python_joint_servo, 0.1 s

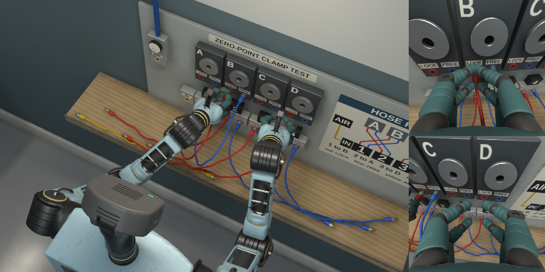R joints 45 3 -8 118 7 -103 97, 589 -176 325, 84 11 -53, 13 -99 0, 17, tips 19 -17 131, 19 17 131, -19 17 131, -19 -17 131. L joints 42 -6 -32 103 -15 -78 116, 629 11 295, 94 -10 -33, -11 -99 -1, 0, tips 19 1 131, 19 -7 132, -19 -10 132, -19 7 132. Torso joints 711. Base. Camera -240 -322 1559, 48 22 -85, 44 -90 2
right.servo_j([0.781, 0.050, -0.145, 2.051, 0.125, -1.798, 1.685])
right.gripper.move(0.017)
right.move_thumb(0.019, -0.017, 0.131)
right.move_index(0.019, 0.017, 0.131)
right.move_middle(-0.019, 0.017, 0.131)
right.move_ring(-0.019, -0.017, 0.131)
left.servo_j([0.728, -0.112, -0.563, 1.798, -0.262, -1.366, 2.029])
left.gripper.move(0.000)
left.move_thumb(0.019, 0.001, 0.131)
left.move_index(0.019, -0.007, 0.132)
left.move_middle(-0.019, -0.010, 0.132)
left.move_ring(-0.019, 0.007, 0.132)
torso.move(0.711)
base.move(0.000, 0.000, 0.000)

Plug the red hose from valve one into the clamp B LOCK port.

right.servo_j([0.782, 0.050, -0.145, 2.043, 0.125, -1.793, 1.684])
right.move_ring(-0.019, -0.016, 0.131)
left.servo_j([0.749, -0.114, -0.546, 1.738, -0.251, -1.322, 2.028])
left.move_thumb(0.019, -0.030, 0.106)
left.move_index(0.019, 0.037, 0.090)
left.move_middle(-0.019, 0.036, 0.091)
left.move_ring(-0.019, -0.038, 0.090)
